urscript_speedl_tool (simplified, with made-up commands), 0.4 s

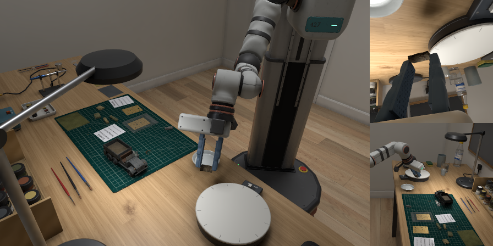R 75 471 518, -16 82 -55, 96 0 -27, 29. Camera 1296, 1 55 83, 100 -1 0

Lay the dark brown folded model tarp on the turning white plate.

speedl(in_tool([-0.071, 0.127, 0.080, -0.14, 0.01, -0.20]), a=5)
rq_move(189)
